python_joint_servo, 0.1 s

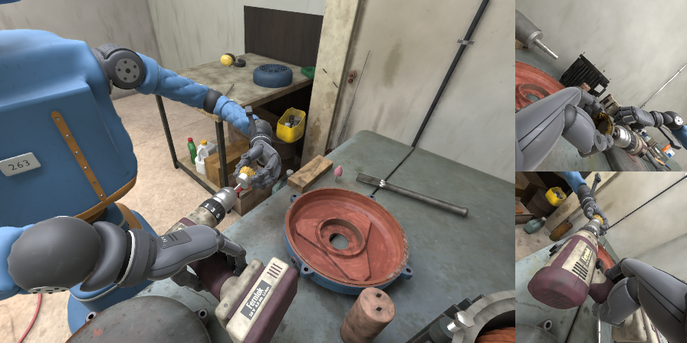R joints 90 3 -76 56 -85 49 131, 651 112 966, 32 17 -93, 1 98 18, 19, tips 16 29 122, 25 63 123, 6 66 125, -15 75 121. L joints 8 58 -3 104 139 -31 3, 533 301 993, 15 -98 -8, -98 -15 -10, 33, tips 17 -22 123, 26 -71 124, 6 -71 124, -14 -43 56. Torso joints 303. Camera 838 18 1352, -54 55 -64, 71 70 1
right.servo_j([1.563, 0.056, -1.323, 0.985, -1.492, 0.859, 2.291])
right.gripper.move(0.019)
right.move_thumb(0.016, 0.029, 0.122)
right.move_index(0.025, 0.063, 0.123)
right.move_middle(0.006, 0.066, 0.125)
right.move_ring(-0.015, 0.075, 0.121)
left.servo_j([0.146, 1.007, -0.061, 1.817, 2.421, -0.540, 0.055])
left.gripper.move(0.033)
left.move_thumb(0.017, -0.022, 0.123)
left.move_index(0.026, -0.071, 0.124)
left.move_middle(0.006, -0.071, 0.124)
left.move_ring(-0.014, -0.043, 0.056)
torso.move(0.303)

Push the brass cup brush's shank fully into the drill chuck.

right.servo_j([1.565, 0.064, -1.318, 1.000, -1.488, 0.856, 2.298])
right.gripper.move(0.004)
right.move_thumb(0.022, 0.065, 0.106)
right.move_index(0.023, 0.043, 0.116)
right.move_middle(0.006, 0.055, 0.120)
right.move_ring(-0.015, 0.068, 0.120)
left.servo_j([0.155, 1.003, -0.079, 1.828, 2.409, -0.521, 0.063])
left.gripper.move(0.018)
left.move_thumb(0.023, -0.063, 0.106)
left.move_index(0.024, -0.049, 0.117)
left.move_middle(0.006, -0.050, 0.116)
left.move_ring(-0.013, -0.043, 0.056)
